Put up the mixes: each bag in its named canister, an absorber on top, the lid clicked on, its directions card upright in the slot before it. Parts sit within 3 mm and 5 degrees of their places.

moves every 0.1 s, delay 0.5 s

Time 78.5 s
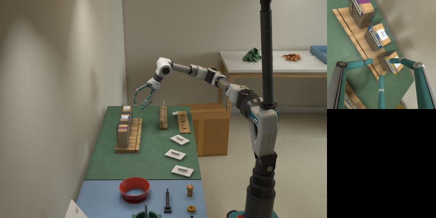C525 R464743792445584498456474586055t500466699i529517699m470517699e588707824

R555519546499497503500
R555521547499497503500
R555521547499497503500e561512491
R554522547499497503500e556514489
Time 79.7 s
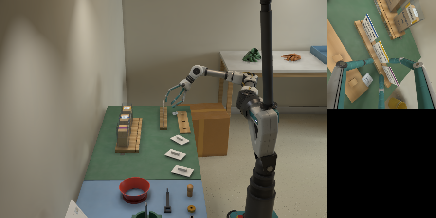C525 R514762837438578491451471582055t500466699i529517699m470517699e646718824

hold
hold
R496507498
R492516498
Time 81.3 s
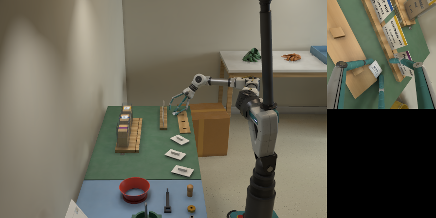C525 R516780844437577489449470581055t500466699i529517699m470517699e647722823

Rt500503500i496498499m504498499
Rt500506498i492495497m508495497
Rm508494497
R501493499i495497499
R500482498500500499500e495499502
R497467493e493495503
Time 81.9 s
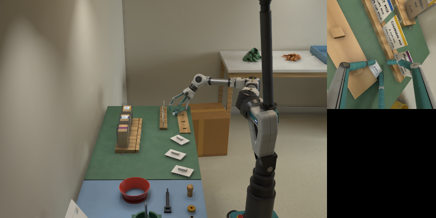C525 R516780844437577489449470581037t500475699i520512699m478513700e647722823

R490452485500501499500e488490505
R484447475501502499500e485487506
R476447464501502499500
R470451456501502499500
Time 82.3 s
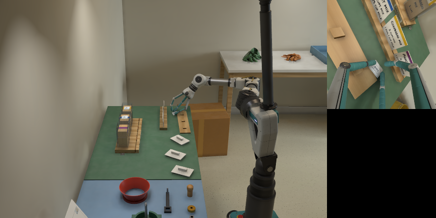C525 R516779844438577489449470581031t500475699i514508697m480515699e647722823

R466457451500502499500
R463463447500502499500
R462467445500502499500
R461471443500502499500
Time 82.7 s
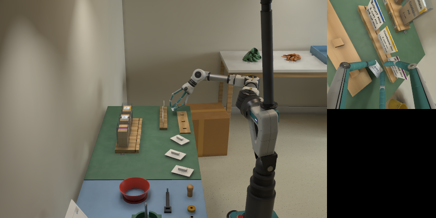C525 R511764838438578490450471581031t500475699i513508697m481515699e643719825

R460473443500502499500
R460476442501502499500
R459478442501502499500
R459480441
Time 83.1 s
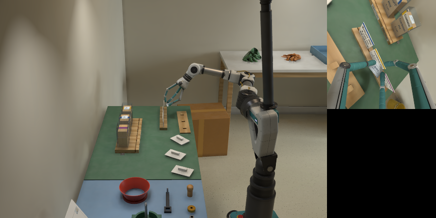C525 R500752823439579491451471582031t500475699i513508697m481515699e632713828

R459482440500502499500
R459484440500502499500
R459485440500502499500
R459486440501502500500e434490483
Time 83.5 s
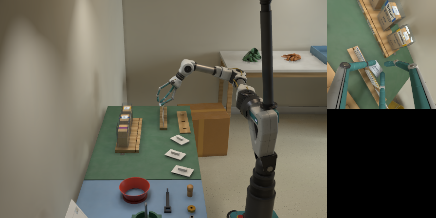C525 R489745808440580493452471583031t500475699i513508697m481515699e615710829

R459487440501502500500e434488477
R458488440501503500500e436487474
R458489440e436487469
R458492440501502499500e440487467
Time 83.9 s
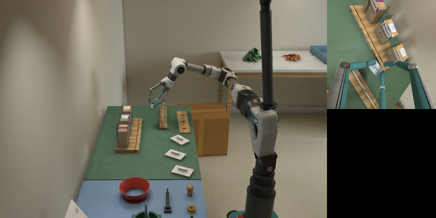C525 R476740789441581494453472584030t500475699i513508697m481515699e594708826

R458493439500502499500
R459494439500502499500
R459496439500502500500
R460499441501502500500
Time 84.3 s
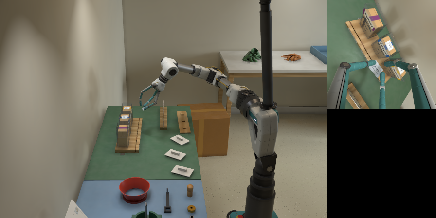C525 R463737771442581496455472585030t500475699i513508697m481515699e573704818

R463502445501502500500
R469505454501502500500
R478508466
R487508479
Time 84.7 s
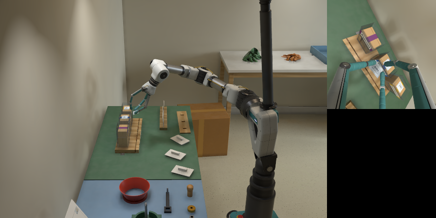C525 R448735750443582498457472586030t500475699i513508697m481515699e555699805

R494505489
hold
hold
hold
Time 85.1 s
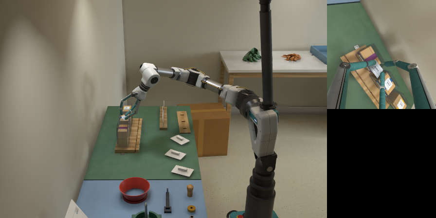C525 R438737736444583500458472586030t500475699i513508697m481515699e542698792

hold
hold
hold
R502499500
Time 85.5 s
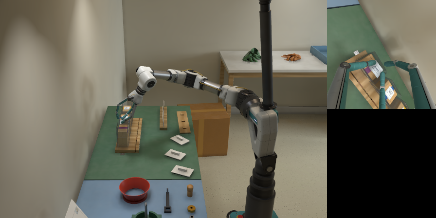C525 R435739732444583500459472587030t500475699i513508697m481515699e540698790

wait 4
R500505499500503500500
R499512500500504500500
R499517500500504500500
R499517500
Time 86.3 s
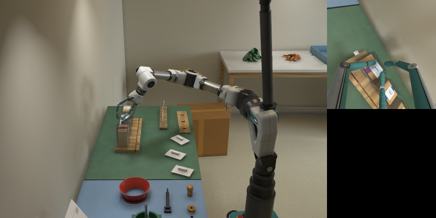C525 R435739732444583500459472587030t500475699i513508697m481515699e541698790

R501515499
R501512499
R501508499
hold
hold
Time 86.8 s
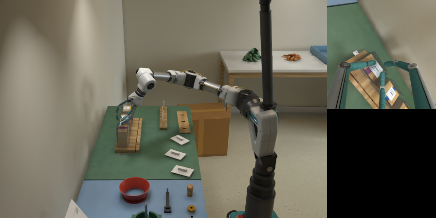C525 R434742733444583502462472588030t500475699i513508697m481515699e540700790

hold
hold
Rt500505499i501501500m505494498
Rt500501500i505503501m501496499
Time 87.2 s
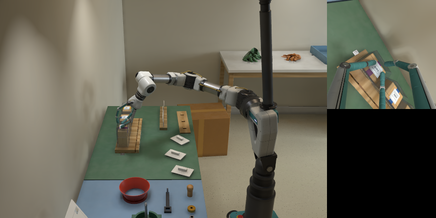C525 R434747733444583502462472588030t500475699i513508697m481515699e540701790

Rt500497500i510506502m496499500
Rt500496501i511506502m494500501
Rt500496501m494501501
Rm497501501
R502497499m499500500
